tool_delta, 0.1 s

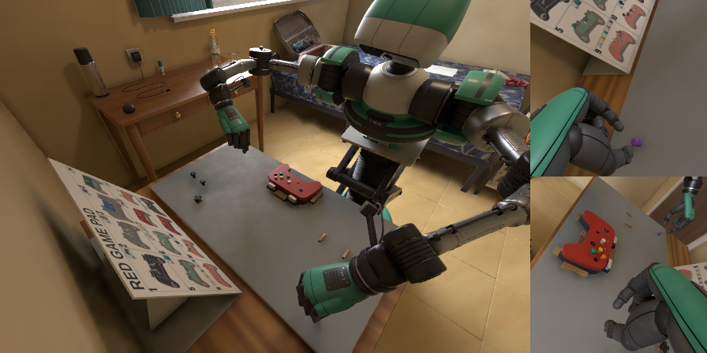R -86 448 644, 0 100 0, 59 0 -81, 8, tips 15 31 124, 15 63 125, 6 44 74, -10 40 66, -22 39 59. L 93 496 187, 0 100 0, 100 0 2, 11, tips 15 -28 124, 15 -65 125, 6 -44 75, -10 -40 66, -22 -39 60. Base. Camera 564, -1 67 74, 100 2 0

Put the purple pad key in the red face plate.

R500500500500500500501t500500500i500500500m500500500r500500500l501500500 L500500504500500500501t500500500i499500500m500500500r500500499l500500500 B500500500
